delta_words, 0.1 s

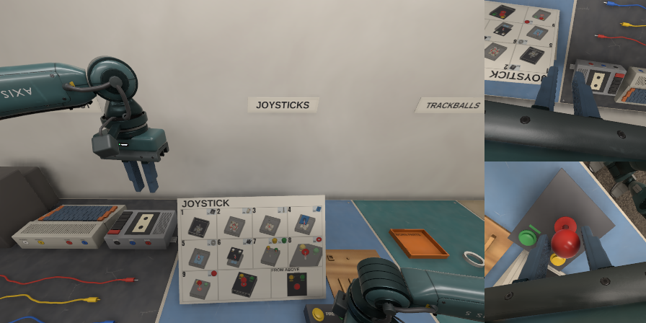R 227 540 166, -1 100 -1, -56 -1 -83, 41. L -203 250 322, -1 100 0, -100 -1 9, 21. Base. Camera 630, 0 51 86, 100 0 0

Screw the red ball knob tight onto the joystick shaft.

R right 0 cw 6 L right 0 B500500500
